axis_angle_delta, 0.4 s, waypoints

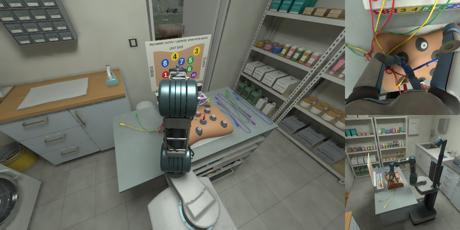R 517 -122 1020, 8 -10 -99, -77 -64 0, 19, tips 0 -19 158, 118 0 143, 0 19 157, -121 0 141. Base. Camera 15 132 1570, 65 -27 -71, -38 -93 0

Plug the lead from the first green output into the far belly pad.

position: 0.0 0.0 2.4; rotation: -0.10 -0.99 -0.06 0.2; gripper: 1.9; thumb: 0.0 -0.1 0.0; index: 0.6 0.0 -0.4; middle: 0.0 0.0 0.0; ring: -0.3 0.0 -0.3
base: 0.0 0.0 0.0
